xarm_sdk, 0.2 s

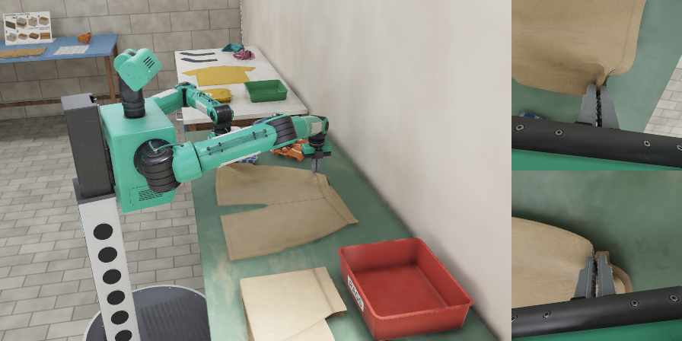R 751 -14 51, 3 7 -100, 97 -23 1, 4. L 414 160 91, 1 3 -100, -97 24 0, 3. Base. Camera -176 -1602 968, 34 83 -45, 92 -40 -3
right.set_servo_cartesian([750.6, -14.2, 50.7, 179.3, -4.1, 76.6])
right.set_gripper_position(34)
left.set_servo_cartesian([413.8, 160.0, 91.1, 179.9, 1.8, -104.0])
left.set_gripper_position(26)
base.move(0.0, 0.0, 0.0)

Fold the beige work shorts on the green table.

right.set_servo_cartesian([748.2, -22.3, 61.5, 179.3, -6.0, 76.6])
right.set_gripper_position(0)
left.set_servo_cartesian([408.9, 140.4, 117.2, 179.9, 2.8, -104.0])
left.set_gripper_position(10)
